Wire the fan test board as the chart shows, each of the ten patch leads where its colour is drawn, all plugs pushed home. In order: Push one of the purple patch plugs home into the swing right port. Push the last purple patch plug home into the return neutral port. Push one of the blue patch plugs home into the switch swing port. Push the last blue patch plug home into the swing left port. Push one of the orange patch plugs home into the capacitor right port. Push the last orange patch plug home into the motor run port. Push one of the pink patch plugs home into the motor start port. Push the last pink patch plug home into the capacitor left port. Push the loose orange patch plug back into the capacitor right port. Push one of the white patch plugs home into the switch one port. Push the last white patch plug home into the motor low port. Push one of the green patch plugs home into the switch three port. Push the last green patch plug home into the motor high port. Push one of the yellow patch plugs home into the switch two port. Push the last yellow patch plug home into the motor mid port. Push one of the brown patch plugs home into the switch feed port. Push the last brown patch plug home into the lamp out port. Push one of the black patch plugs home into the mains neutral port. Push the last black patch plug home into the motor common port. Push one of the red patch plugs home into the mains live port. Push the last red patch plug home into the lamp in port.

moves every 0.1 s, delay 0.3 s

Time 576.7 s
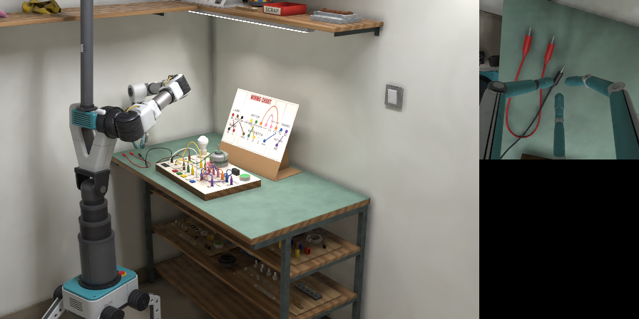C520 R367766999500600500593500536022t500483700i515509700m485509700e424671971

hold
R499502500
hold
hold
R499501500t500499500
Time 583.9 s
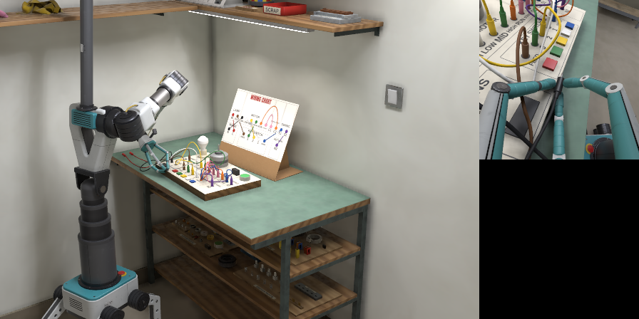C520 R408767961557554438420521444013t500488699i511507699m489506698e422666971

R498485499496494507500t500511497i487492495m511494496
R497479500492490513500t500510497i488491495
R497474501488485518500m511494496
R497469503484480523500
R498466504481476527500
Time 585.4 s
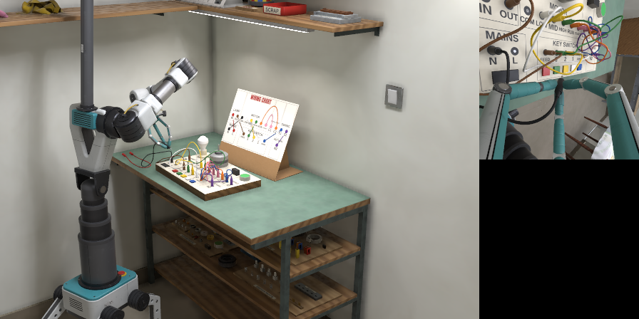C520 R411740970549568446506436424007t500490699i509507699m492505698e433649956

R525490516483464528500e515497485
R528493515483464527500e518502485
R529496513484464527500e523510485
R531498513484463527500
R531500512485462526500e521511486
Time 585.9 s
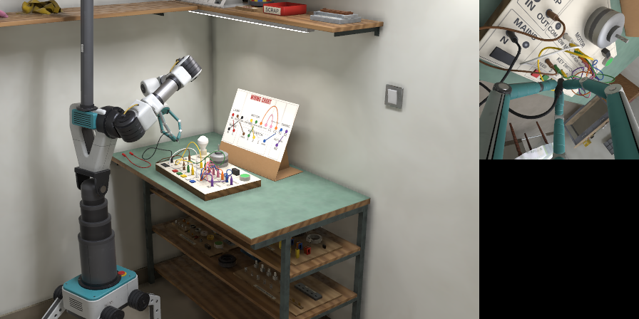C520 R420734979545575451565435461007t500490699i509507699m492504698e437645950

R529504511485462525500e515505487
R526510510486463524500e513508491
R523518509487466522500e514513493
R518529507489470519500
R513538505492476515500
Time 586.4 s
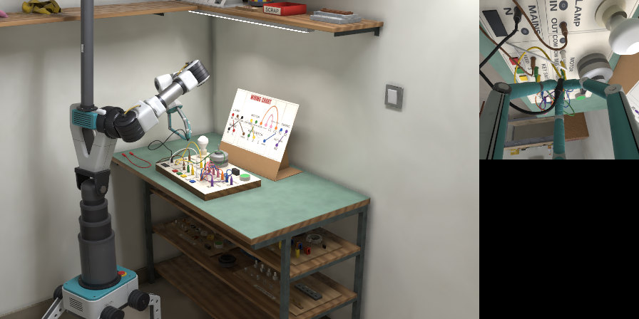C520 R434735985540580456592465518007t500490699i509507699m492504698e446648944

R507541503495483510500
R504540502497490506500
R501533501
R499525500
R498514500500499500500
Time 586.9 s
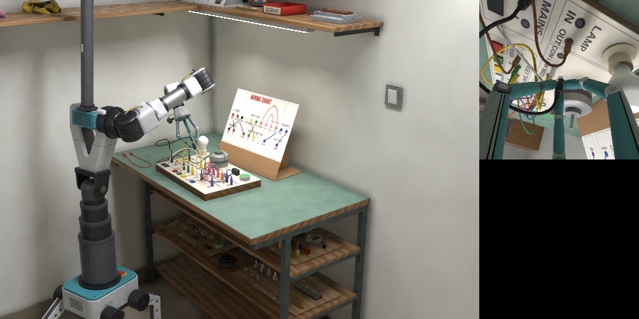C520 R440750988536584459583491555007t500490699i509507699m492504698e452657943

R498506499
hold
hold
R499499500
hold
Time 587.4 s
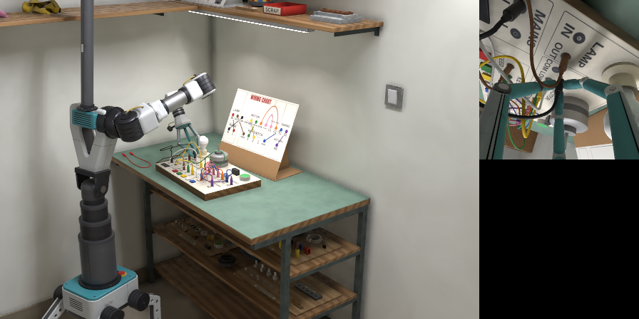C520 R441758988536584459582493557007t500490699i509507699m492504698e453663945

hold
hold
R499498498502500503500
R498498495504500505500
R498497492508500509500
R497496490510500512500e523499465
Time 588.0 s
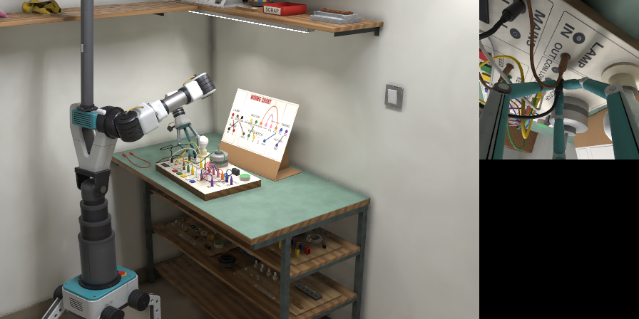C520 R441758988536584459582493557007t500490699i509507699m492504698e453663945

R497496490510500512500e523499463
R497496492508500510500
R497497496
hold
R498499500
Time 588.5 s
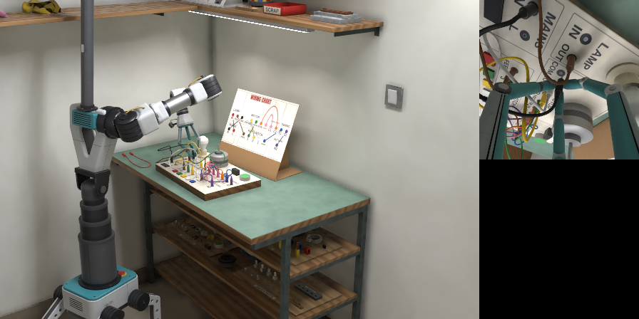C520 R439758985523592469582498557007t500490699i509507699m492504698e460662934

hold
hold
R501501501
R502502502
R502504501
R501504499501500500500
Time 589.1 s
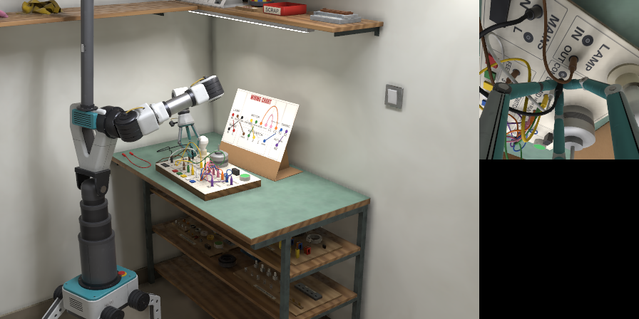C520 R439758985520594472582500557007t500490699i509507699m492504698e463662930

R499504497
R498503496
R498504496
R498504498
R498504499
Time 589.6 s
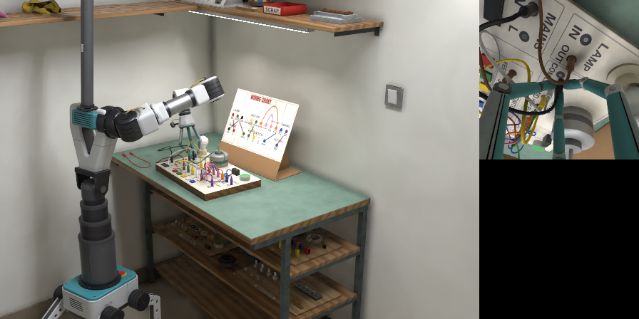C520 R440760985520594472582499557007t500490699i509507699m492504698e463663929

R499503500
hold
R499502499t500514495i484488493m515492494
Rt500515495i482487492m517490493
hold
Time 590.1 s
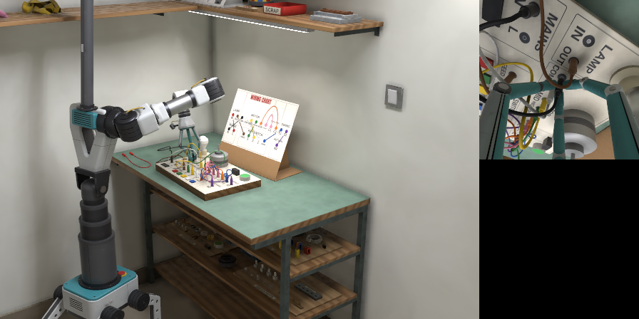C520 R440761984520594472582499557007t500491698i508508698m492504698e464664929

hold
hold
R500503499501500501500
R500504498504500503500
R501505497508500506500
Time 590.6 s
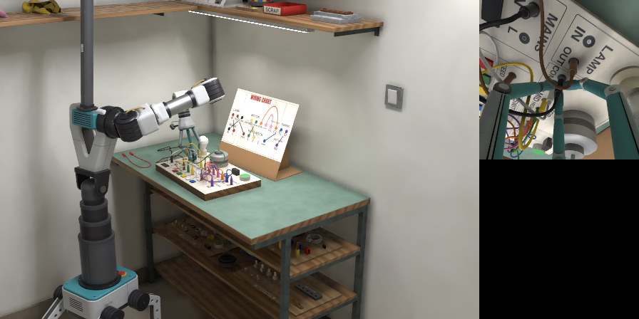C520 R440762984520594473582499557007t500491698i508508698m492504698e464664929

R501503497510500507500
R501503497509500506500
R500503498506500504500
hold
hold
